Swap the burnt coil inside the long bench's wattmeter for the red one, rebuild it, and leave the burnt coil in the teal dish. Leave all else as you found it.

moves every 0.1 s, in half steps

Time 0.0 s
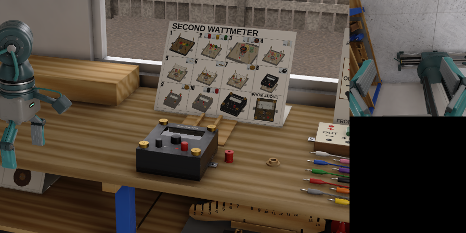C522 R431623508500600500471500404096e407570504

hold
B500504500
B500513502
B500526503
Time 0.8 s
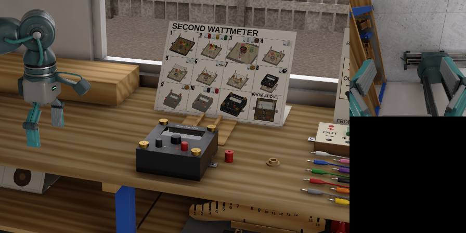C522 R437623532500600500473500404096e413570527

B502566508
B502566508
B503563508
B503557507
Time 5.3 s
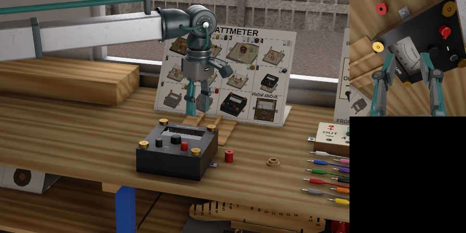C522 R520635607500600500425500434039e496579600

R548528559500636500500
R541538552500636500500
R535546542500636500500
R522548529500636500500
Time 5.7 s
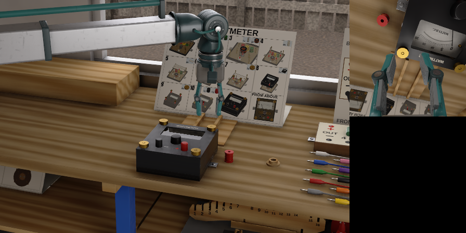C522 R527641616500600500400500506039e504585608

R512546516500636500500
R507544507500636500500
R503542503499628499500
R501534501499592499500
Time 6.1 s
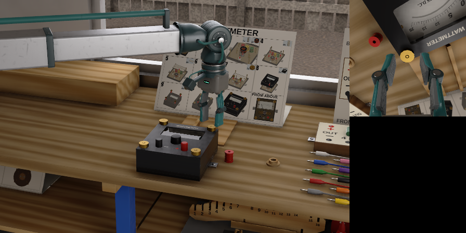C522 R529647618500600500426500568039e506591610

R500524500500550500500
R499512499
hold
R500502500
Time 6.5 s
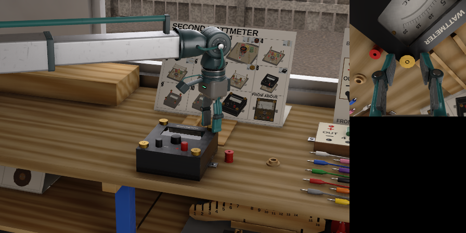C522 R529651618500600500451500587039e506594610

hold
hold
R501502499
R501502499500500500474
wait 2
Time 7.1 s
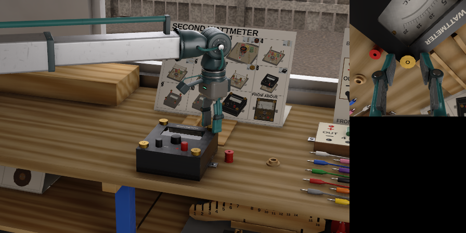C522 R529652618500600500451500587039e506594610

hold
hold
hold
hold
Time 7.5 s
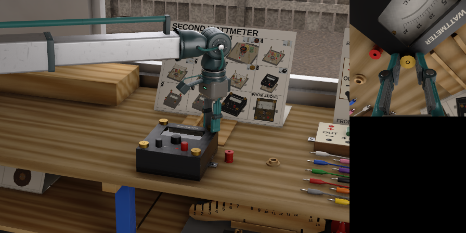C522 R529652618500600500451500587024e506594610

hold
R500500500500492500500
R500500500500450500500
R500500500500402500500
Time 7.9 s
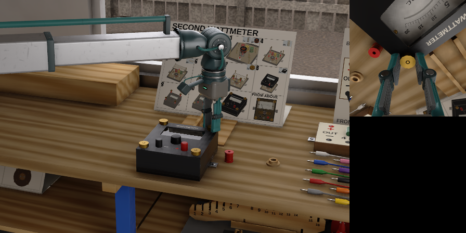C522 R529652618500600500439500580024e506594610

R500500500500364500500
R500500500500350500500
R500500500501344499500
R500500500501342499500
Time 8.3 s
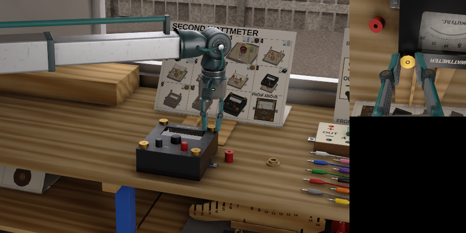C522 R529652618500600500400500507022e506594610

R500500500500342500500
R500500500500344500500
R500500500500344500500
R500500500500344500500
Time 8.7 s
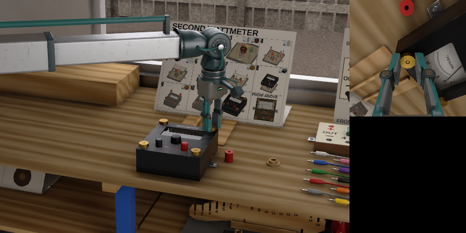C522 R529652618500600500432500426022e506594610

R500500500500344500500
R500500500500344500500
R500500500500344500500
R500500500500342500500
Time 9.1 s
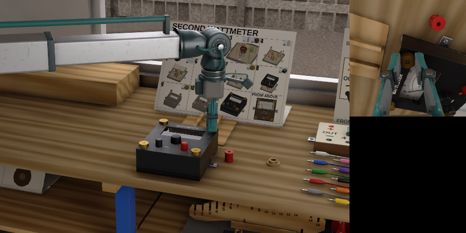C522 R529652618500600500515500401022e506594610

R500500500500342500500
R500500500500344500500
R500500500500344500500
R500500500500344500500
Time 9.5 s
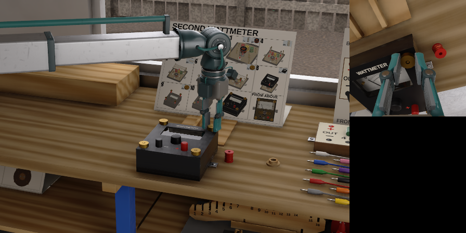C522 R529652618500600500587500450022e506594610

R500500500500344500500
R500500500500344500500
R500500500500344500500
R500500500500342500500
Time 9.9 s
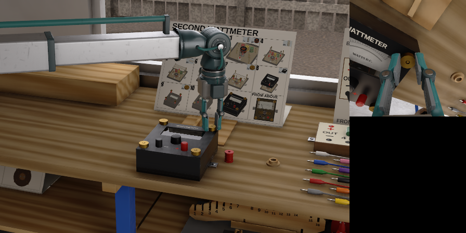C522 R529652618500600500593500536022e505594610

R500500500500342500500
R500500500500342500500
R500500500500344500500
R500500500500352500511
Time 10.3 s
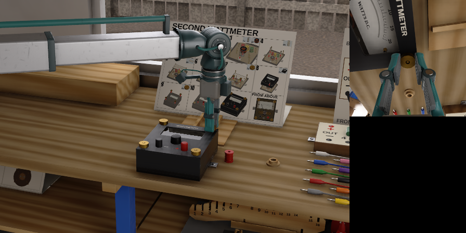C522 R529652618500600500529500596022e506594610

R500500500500390500500
R500500500500442500500
R500500500500522500500
R500500500500588500500
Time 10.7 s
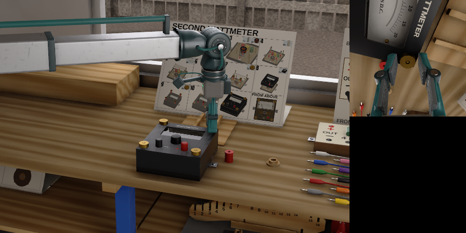C522 R529652618500600500504500600033e506594610

R500500500500634500500
R500500500500650500500
R500500500500654500500
R500500500500656500500
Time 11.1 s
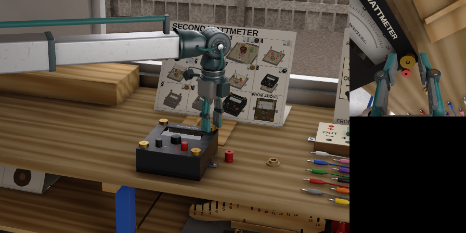C522 R529652618500600500570500572033e505594610

R500500500500656500500
R500500500500656500500
R500500500500656500500
R500500500500656500500
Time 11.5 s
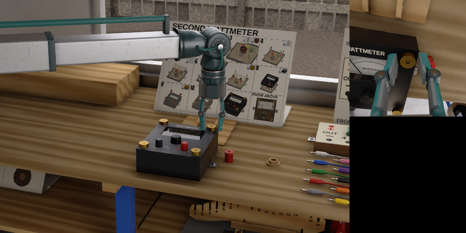C522 R529652618500600500598500479033e505594610

R500500500500658500500
R500500500500658500500
R500500500500656500500
R500500500500656500500
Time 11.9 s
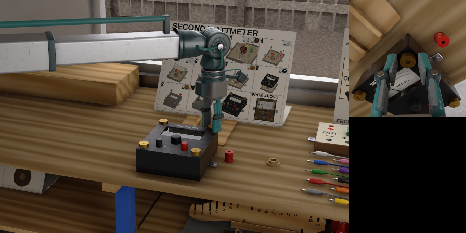C522 R529652618500600500545500410033e505594610

R500500500500656500500
R500500500500656500500
R500500500500656500500
R500500500500656500500
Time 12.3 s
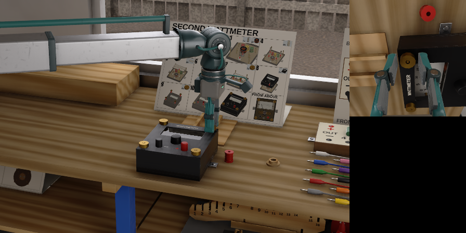C522 R529652618500600500458500409033e506594610

R500500500500656500500
R500500500500656500500
R500500500500656500500
R500500500500658500500
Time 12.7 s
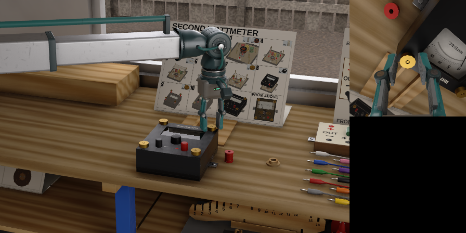C522 R529652618500600500406500465033e506594610

R500500500500658500500
R500500500500656500500
R500500500500656500500
R500500500500648500480
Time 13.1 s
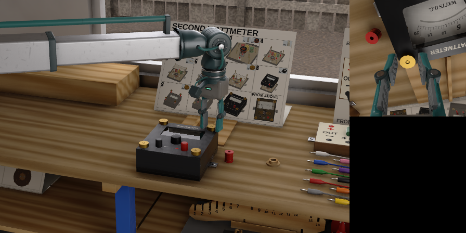C522 R529652618500600500421500561033e506594610

R500500500500606500500
R500500500500558500500
hold
hold
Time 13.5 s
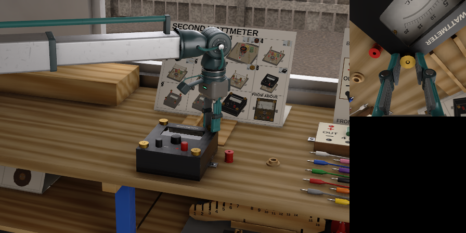C522 R529652618500600500447500585023e506594610

hold
hold
hold
R500500500500450500500
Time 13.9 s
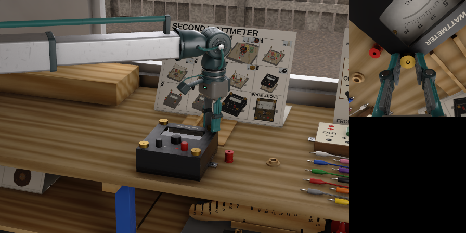C522 R529652618500600500447500585023e506594610

R500500500500400500500
R500500500500362500500
R500500500500350500500
R500500500501346499500
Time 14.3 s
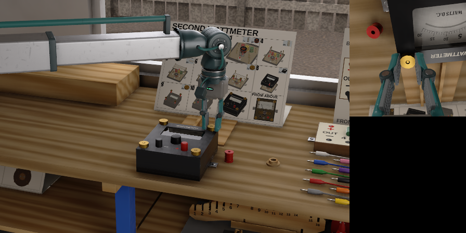C522 R529652618500600500403500526022e506594610

R500500500501344499500
R500500500501342499500
R500500500500342500500
R500502500500344500500
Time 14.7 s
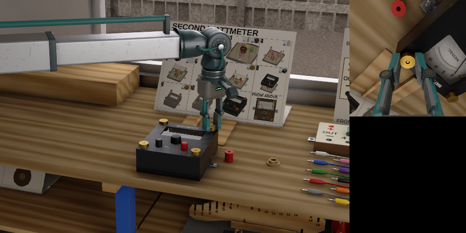C522 R529652618500600500420500440022e506594610

R500502500500344500500
R500502500500344500500
R500502500500342500500
R500502500500344500500
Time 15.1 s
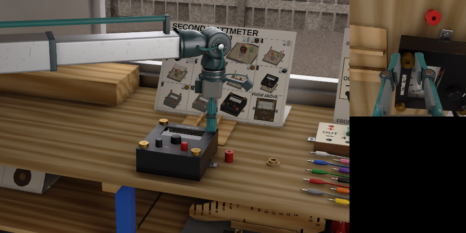C522 R529652618500600500497500400022e506594610

R500502500500344500500
R500502500500344500500
R500502500500342500500
R500502500500342500500
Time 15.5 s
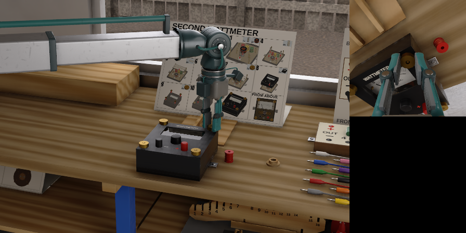C522 R529651618500600500576500435022e506594610

R500502500500344500500
R500502500500344500500
R500502500500344500500
R500502500500344500500
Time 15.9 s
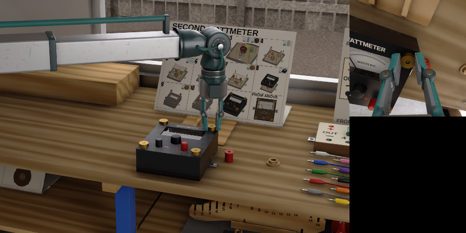C522 R529651618500600500598500519022e506594610

R500502500500344500500
R500502500500344500500
R500502500500342500500
R500502500500342500500
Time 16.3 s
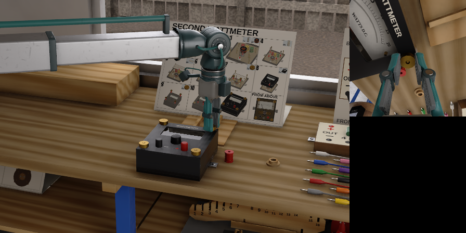C522 R529651618500600500547500588022e505594610

R500502500500350500511
R500502500500390500500
R500502500500444500500
R500500500500522500500
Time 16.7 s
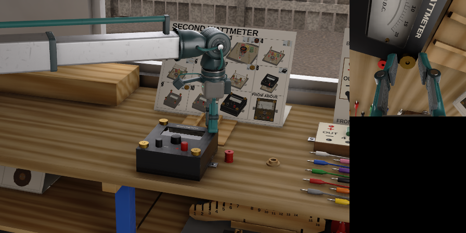C522 R529652618500600500491500600033e505594610

R500500500500588500500
R500500500500632500500
R500500500500650500500
R500500500500656500500
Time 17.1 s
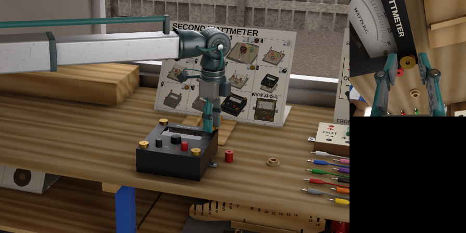C522 R529652618500600500549500587033e505594610

R500500500500656500500
R500500500500656500500
R500500500500656500500
R500500500500656500500
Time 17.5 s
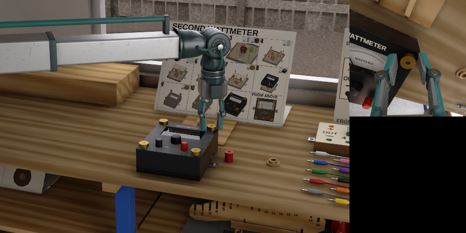C522 R529652618500600500600500505033e505594610

R500500500500656500500
R500500500500656500500
R500500500500658500500
R500500500500658500500
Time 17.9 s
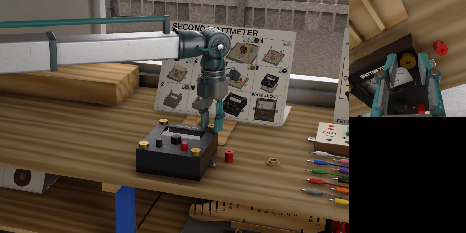C522 R529652618500600500566500425033e505594610

R500500500500656500500
R500500500500656500500
R500500500500656500500
R500500500500656500500
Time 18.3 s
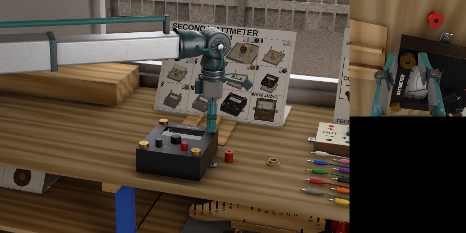C522 R529652618500600500483500402033e505594610

R500500500500656500500
R500500500500656500500
R500500500500650500480
R500500500500612500500
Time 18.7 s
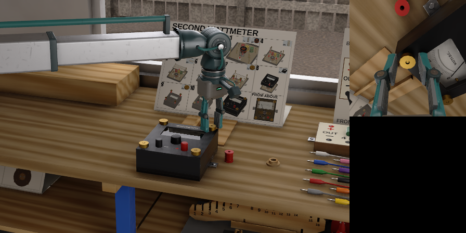C522 R529652618500600500413500450033e506594610

R500500500500558500500
R500500500500478500500
R500500500500410500500
R500500500500366500500
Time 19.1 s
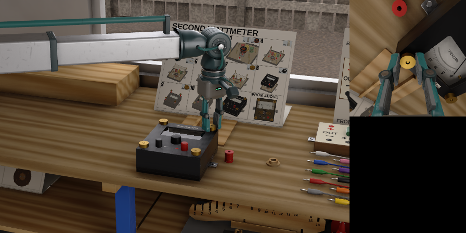C522 R529652618500600500420500439024e506594610

R500500500500350500500
R500500500500346500500
R500500500500344500500
R500500500500344500500
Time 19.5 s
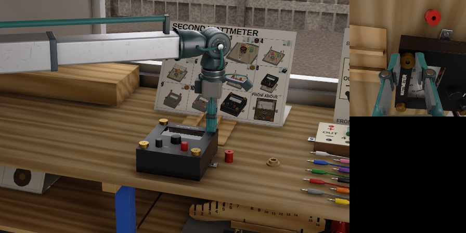C522 R529652618500600500496500400024e505594611

R500500500501342501500
R500500500501344501500
R500500500501344501500
R500500500500344500500
